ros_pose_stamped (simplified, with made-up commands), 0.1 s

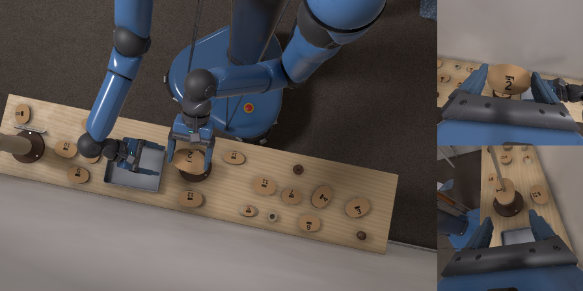R 498 8 118, -27 71 -65, 94 35 0, 74. L 445 113 343, 72 27 -64, 35 -94 0, 86. Base. Camera 447 206 1389, -7 -5 -100, -54 84 0
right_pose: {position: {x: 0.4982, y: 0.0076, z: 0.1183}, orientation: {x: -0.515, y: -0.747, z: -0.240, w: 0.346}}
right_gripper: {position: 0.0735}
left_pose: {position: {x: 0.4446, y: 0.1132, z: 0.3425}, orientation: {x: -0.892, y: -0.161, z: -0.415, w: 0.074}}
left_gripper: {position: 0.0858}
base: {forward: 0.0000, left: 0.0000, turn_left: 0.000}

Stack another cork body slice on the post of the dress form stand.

right_pose: {position: {x: 0.4981, y: 0.0077, z: 0.1183}, orientation: {x: -0.515, y: -0.747, z: -0.240, w: 0.346}}
left_pose: {position: {x: 0.4460, y: 0.1136, z: 0.3404}, orientation: {x: -0.892, y: -0.161, z: -0.416, w: 0.075}}
left_gripper: {position: 0.0690}
base: {forward: -0.0002, left: 0.0000, turn_left: 0.000}
